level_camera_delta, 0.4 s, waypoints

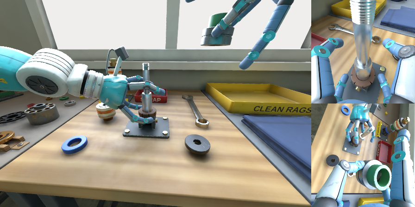R 112 -36 237, -62 71 32, 46 0 89, 47, tips 0 -5 121, 81 0 120, 0 55 123, -76 0 122. L -17 123 293, 84 41 35, 54 -65 -54, 96, tips 0 54 123, 54 0 123, 0 -55 123, -55 0 123. Base. Camera 211, 0 41 91, 100 0 0

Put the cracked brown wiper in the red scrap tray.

R500499500500500500485t500530473i504500497m500438474r500500500 L502501501500500500480t500488500i490500500m500511500r510500500 B500500500
